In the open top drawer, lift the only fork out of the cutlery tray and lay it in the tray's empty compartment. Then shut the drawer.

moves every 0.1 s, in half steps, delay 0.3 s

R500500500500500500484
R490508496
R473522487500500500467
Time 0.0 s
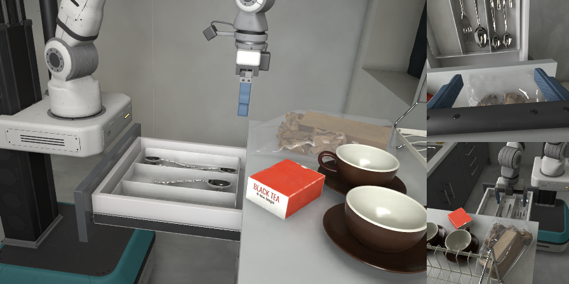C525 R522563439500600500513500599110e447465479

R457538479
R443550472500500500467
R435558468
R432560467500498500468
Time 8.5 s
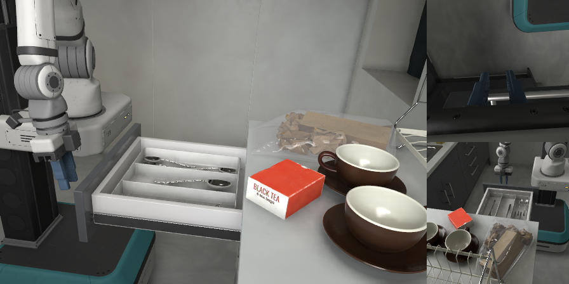C525 R427608420516599498512500599026e412463456

R552498494500500494500
R566498492497500488500
R581498491498500486500
R591498491499500483500
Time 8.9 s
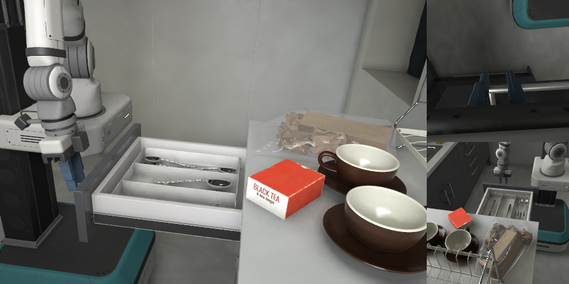C525 R432608419516599498512500599026e415464456

R599498489499500481500
R602498490498500479500
R602498490498500479500
R601496489498500479500
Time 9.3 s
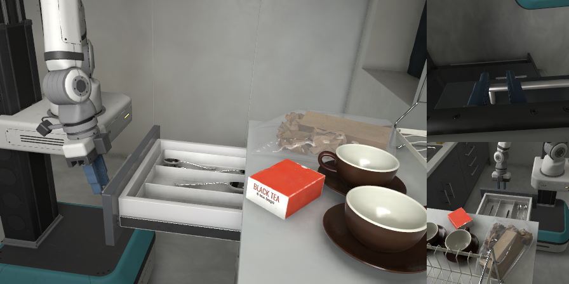C525 R448608417525597497512500599026e421466455

R603496488498500479500
R604496490498500479500
R602496490499500481500
R602496490499500481500
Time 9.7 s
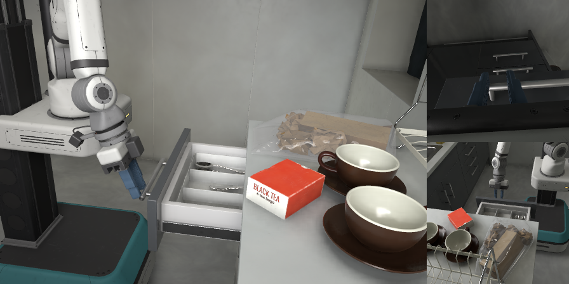C525 R470608415539592495512500599026e430469452

R601494489496498480500
R599494489496498480500
R596492491498500479500
R583492492499500483500
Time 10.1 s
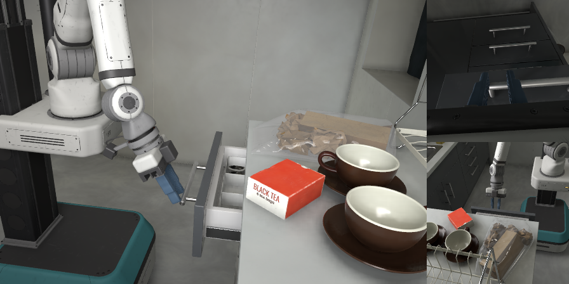C525 R492608412551586494512500599026e439473450

R569494493498500486500
R550498495498500490500
R535500496499500492500
R516500498
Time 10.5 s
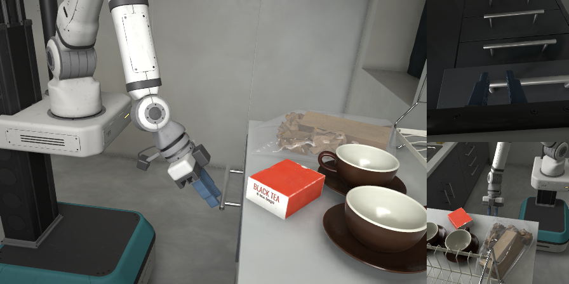C525 R511607410562578493512500599026e447479449

R504502500
hold
hold
R477496501500500500540
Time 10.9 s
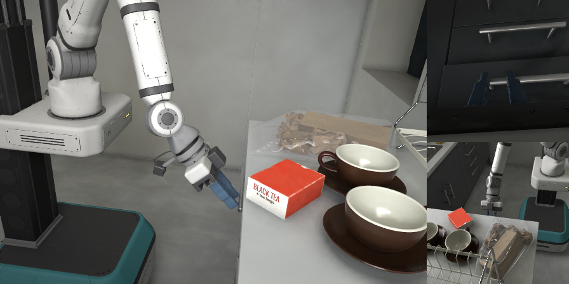C525 R519607409567574492512500599026e451481448

R452490505500500500540
R431480507500500500540
R421472509500500500540
R417466508500500500540
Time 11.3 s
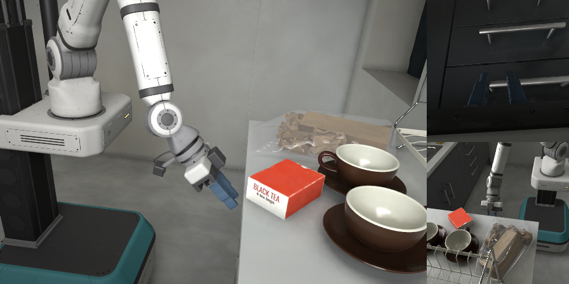C525 R518607409567574492512500599026e450481448

R421466509501500502540
R438474508501500502540
R455482506500500500540
R476492504
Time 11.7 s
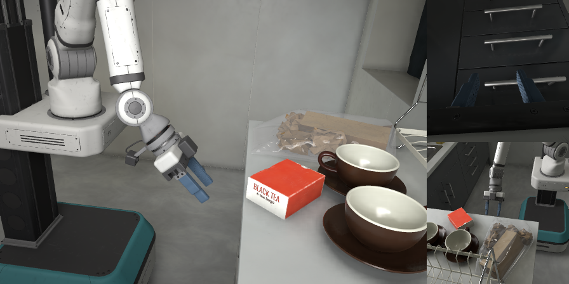C525 R502601411567574492512500599062e440474450

hold
R500500500
hold
hold
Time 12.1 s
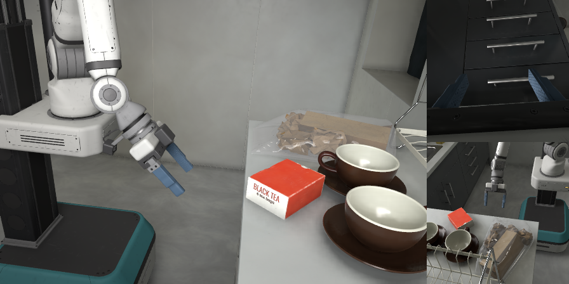C525 R492597412567574492512500599098e433469453

hold
hold
hold
hold
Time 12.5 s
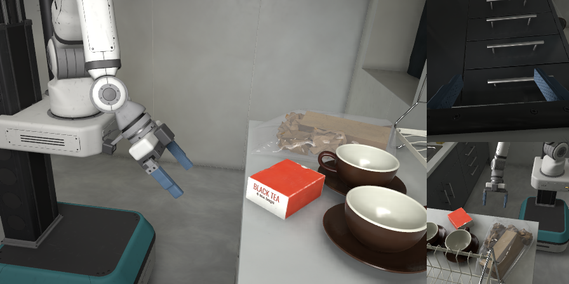C525 R492597412567574492512500599110e432469453

hold
hold
hold
hold
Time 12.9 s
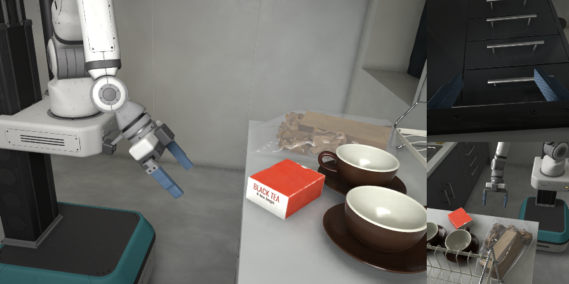C525 R492597412567574492512500599110e432469453

hold
hold
hold
hold
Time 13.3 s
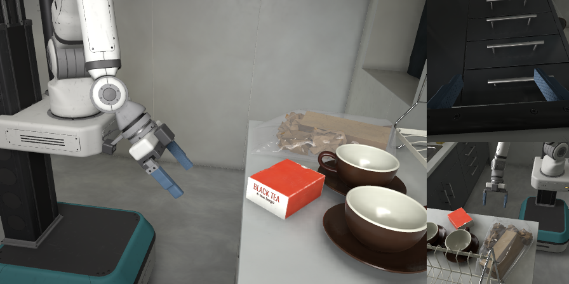C525 R492597412567574492512500599110e432469453

done
